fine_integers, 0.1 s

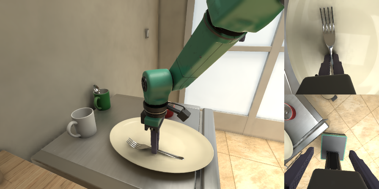R 386 63 330, 0 0 -100, 0 -100 0, 80. L 273 485 21, 0 0 -100, 71 -71 0, 7. Camera -35 650 375, 84 -34 -42, -39 -92 -3
38598,6304,32999,31399,-11,-35,8000,27256,48457,2103,29029,11985,18,659

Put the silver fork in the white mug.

38581,6294,33003,31408,-9,-18,8000,27247,48457,2111,29024,11991,10,0
